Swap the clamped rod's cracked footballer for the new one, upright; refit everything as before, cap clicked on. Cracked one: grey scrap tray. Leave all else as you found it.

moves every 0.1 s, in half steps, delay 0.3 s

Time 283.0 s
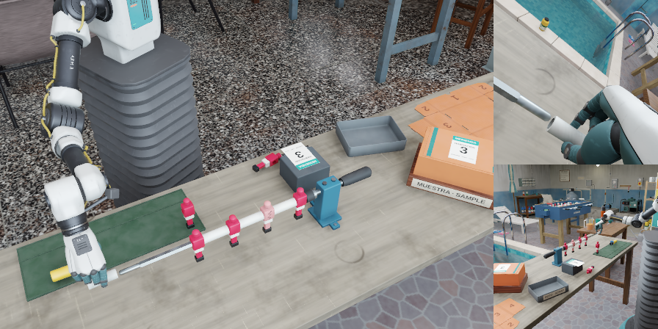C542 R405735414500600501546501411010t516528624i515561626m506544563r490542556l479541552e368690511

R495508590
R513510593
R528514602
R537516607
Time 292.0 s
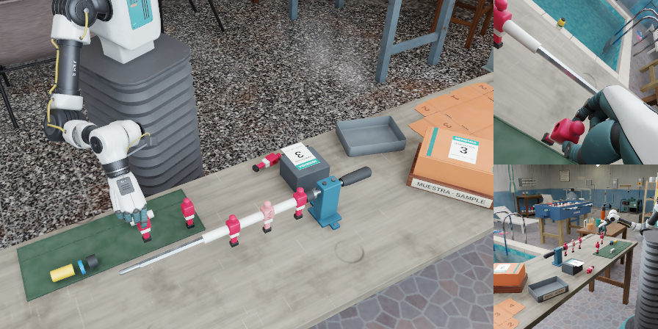C542 R429729460497600506546506411011t515530624i516567625m506545563r490542556l478542551e368709532

R533544533
R516550516
R506540508
R501522504
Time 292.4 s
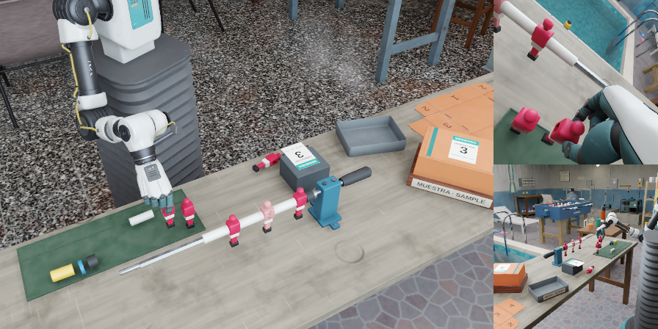C542 R441734471497600506546506411011t515530624i516567625m506545563r490542556l478542551e382716545

R500508503
hold
hold
R501496502
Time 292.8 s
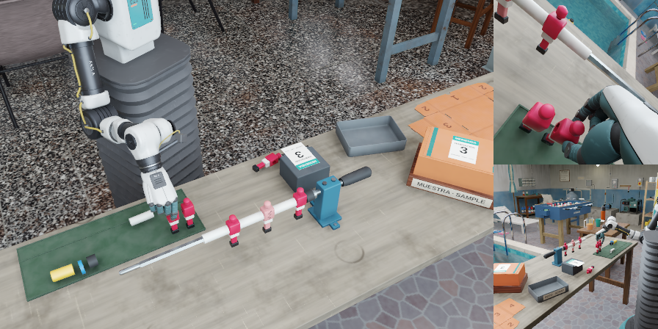C542 R441740472497600506546507411011t515530624i516567625m506545563r490542556l478542551e382717547

Rt501509497i501489497r500501500
Rt500503499i500496499
R500498503t500499500i500501500r500499500
Rt500497500i500504500r500499500
R500500503t500495500i500505500
R501496502t500490500i500508500m500499505r500499504l500498504
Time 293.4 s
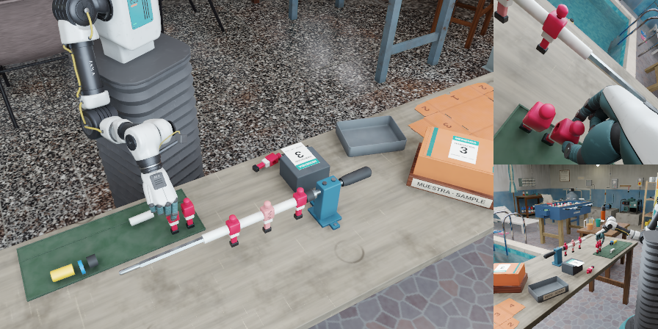C542 R441740472497600506546507411012t515529624i515567625m506545563r490543556l478542551e382717547

R501492502t500493500i500504500m500499506l500499503
R500472503497500500500m500500506r500499507l501498506
R498454501495500497500m500500506l500500503
R503436495492500496500m500500505r500500504l500500503
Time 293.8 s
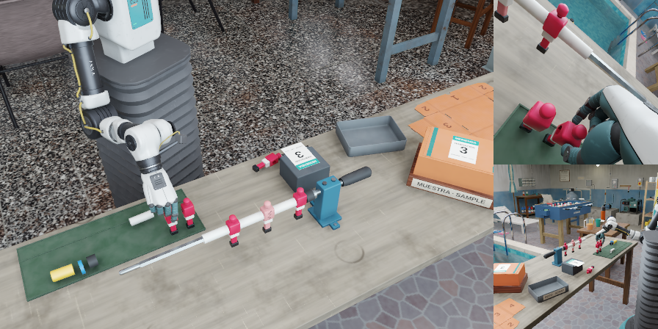C542 R441741472497600506546507411023t515522624i515574625m507544565r490541558l478541552e382717547

R517432486492500496500t501502500m500499505r500500503l501499503
R540442469t500506499i500495499m500500502
R564460454t501500500i499500500m500500501l501499502
R582470445t500504500i500495500
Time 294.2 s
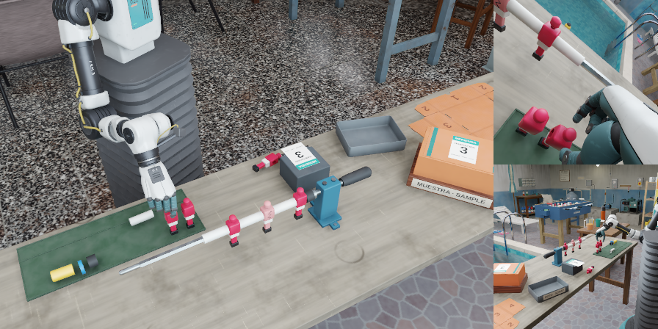C542 R442732471499600502546502411025t515519624i515574625m506544572r490540564l478540557e383716545

R589472441t500498501i500501501
R590472440
R586476441i500502500
R574496448t500499500
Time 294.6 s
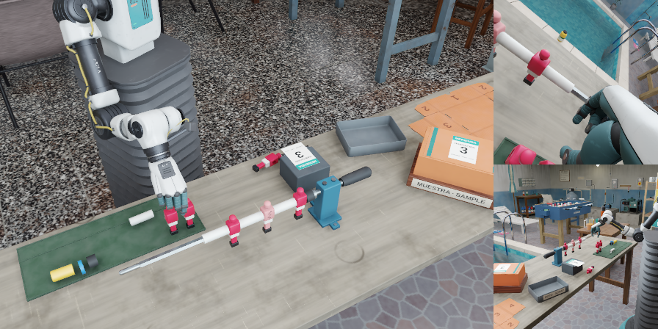C542 R455724462499600501546501411020t515523624i515571625m507544574r490540566l479539559e401708538

R557522460t500502500i500497500
R535546479t500507499i500493499m500500499r500500499l500500499
R513556494t500506500i500495500m500500501r500500501l500500501
R501552502t500505500i500495500m500500501
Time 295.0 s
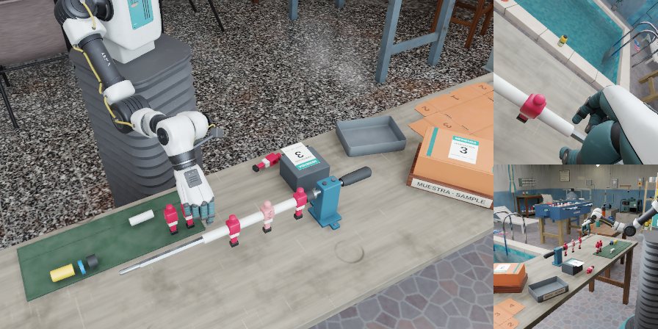C542 R471722450499600502546502411022t515521625i515573625m507544574r490540566l479539559e415696531

R497536503t500503500i500496500r500500501l500500501
R500516503t500504500i500495500
R500506503t500504500i500495500
R500500503499500498500t500501500i500499500
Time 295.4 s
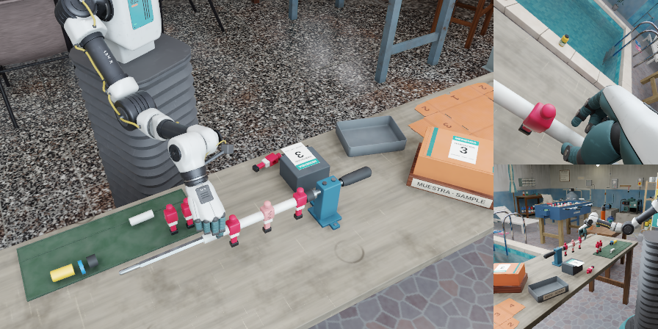C542 R474733448499600501546501411013t515527624i515567626m507544574r490540567l479539560e415697532

Rt501506498i501494498m500500499r500500498l500500499
Rt501511496i502489496m500500497r500500497l501500497
Rt501514496i502486496
Ri502487496m500500497r500500497l501501497
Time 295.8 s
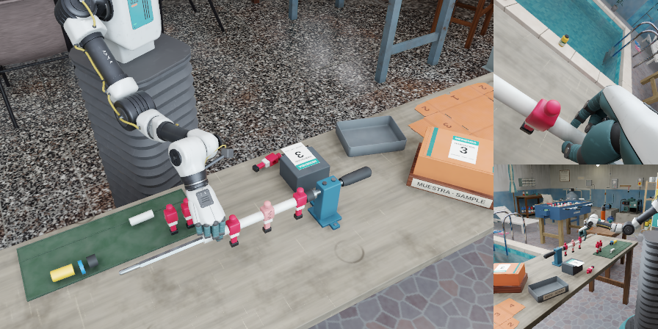C542 R474734448500600500546500411011t515529625i515564626m507544575r490540567l479539560e415697532

R489498499t501514496m500500497r500500497l501500497
R470498489m500500497r500500497
R445500475m500500497r500500497l500500498
R422500463
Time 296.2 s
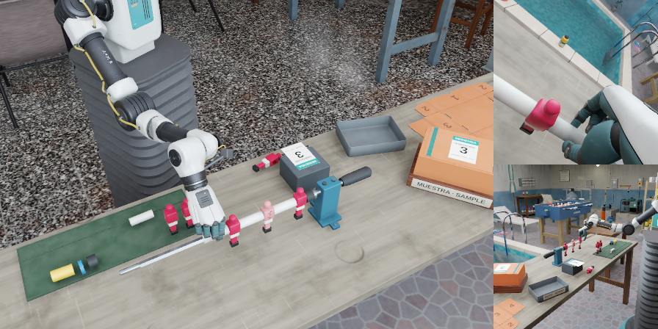C542 R474734448500600500546500411009t515530624i516563625m507544571r490540563l479540556e414697532

R407498458m500500497r500500497l500500498
R400498453
R398498453t501513497m500500497r500501498l500501498
R398498453
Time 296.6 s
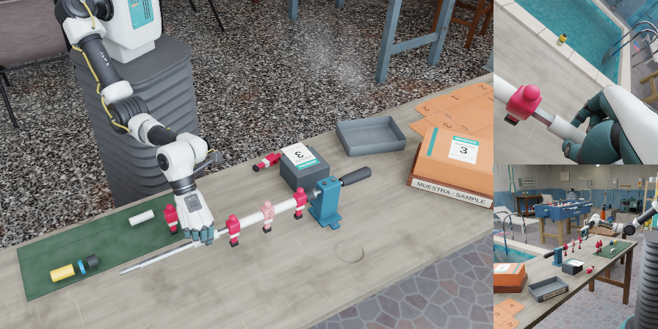C542 R463734442500600500546500411009t515530624i516563625m507544568r491540560l479540554e405699528

R400498453m500500497r499501499
R400498453
R398498453m500501498r499501499l500501499
R396498451
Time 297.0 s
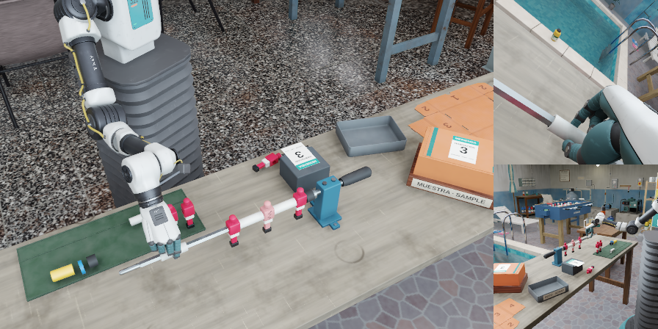C542 R443734432500600500546500411008t516531624i516564625m507544565r491541558l479540552e390699521

R398498453
R398498453r500502499
R404496458
R412496467
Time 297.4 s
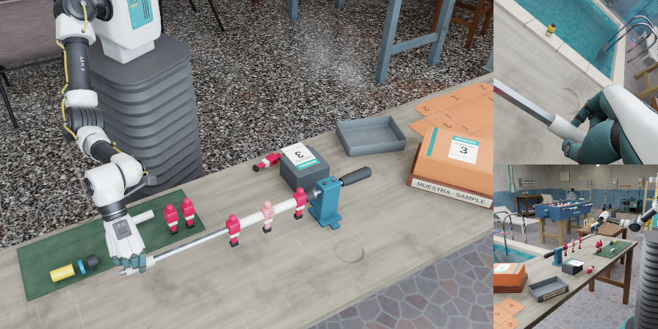C542 R424734422500600501546500411009t516531624i516564625m507545563r490541557l478541551e377694515

R428496498
R444500536
R463504568
R480508582
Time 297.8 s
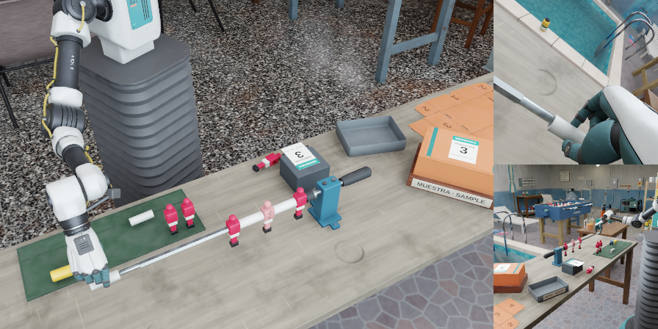C542 R406735414500600501546501411009t515530624i516564625m507545562r490543556l478542551e367690511

R499512589
R516516596
R528520602
R533522605
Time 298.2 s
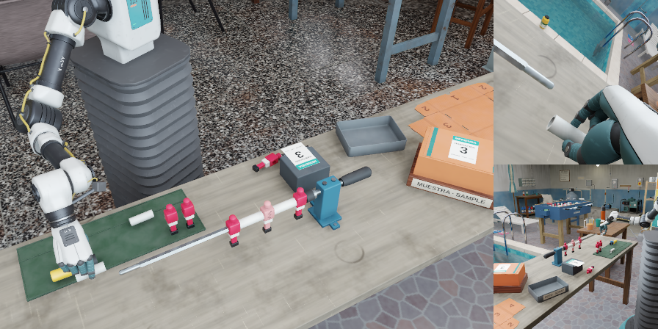C542 R399736426500600500546500411009t515530624i516564625m507545562r490543556l478542551e346692519

R536524608
R537524607
R534530600
R528540583
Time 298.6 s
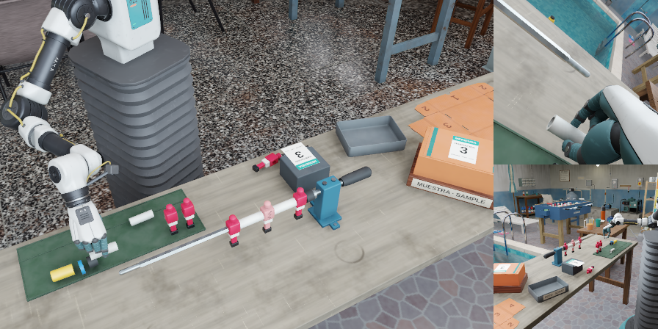C542 R404741446500600500546500411009t515530624i516564625m507545562r490543556l478542551e337695528

R517550561
R508556538
R503548519
R499538508
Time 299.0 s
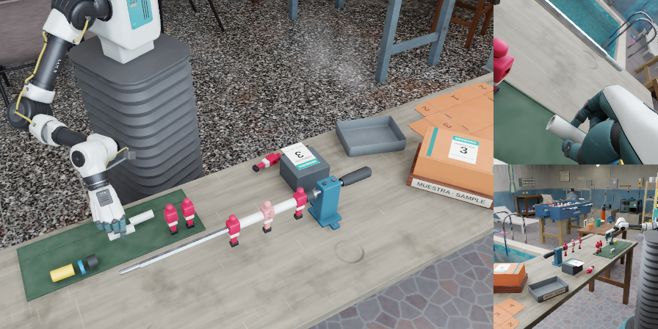C542 R409748464500600500546500411009t515530624i516564625m507545562r490543556l478542551e338705541

R501520502
R501508502
hold
hold
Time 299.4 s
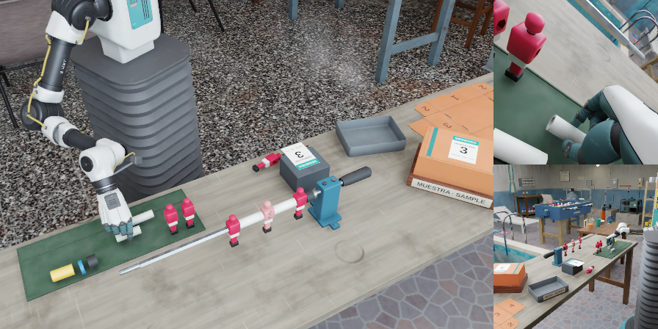C542 R410757468500600500546500411009t515530624i516564625m507545562r490543556l478542551e341709546

hold
hold
R502498499
R503498497
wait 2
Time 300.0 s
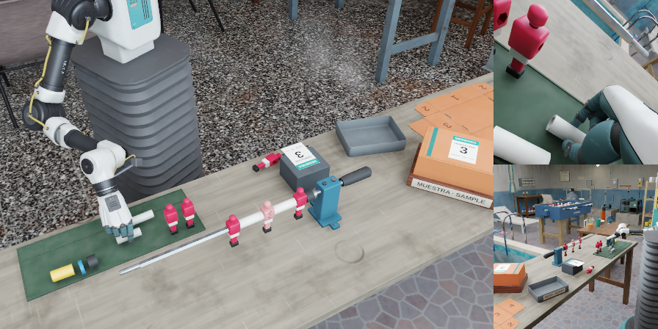C542 R410758468500600500546500411009t515530624i516564625m507545562r490543556l478542551e341709546

hold
Rt501510497i501490497
R501498502t500503499i500496499
R501500502t500499500i500501500
Rt500497500i500503500
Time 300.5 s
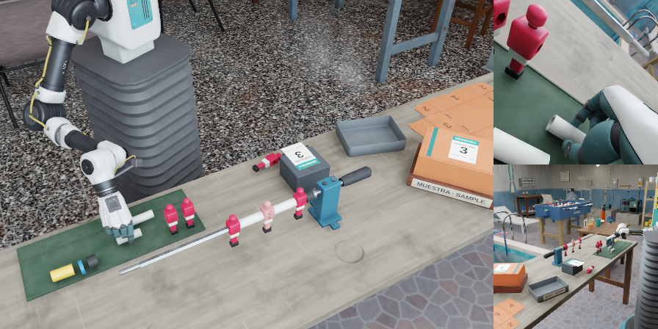C542 R410758467500600500546500411009t515530624i516564625m507545562r490543556l478542551e342709546

Rt500495500i500505500
R501492502t500498500i500502500m500499503r500499502l500499501
R501474502t500492500i500508500m500499505r500498503l500500503
R503452497i500506500m500500506r500497504l500499503
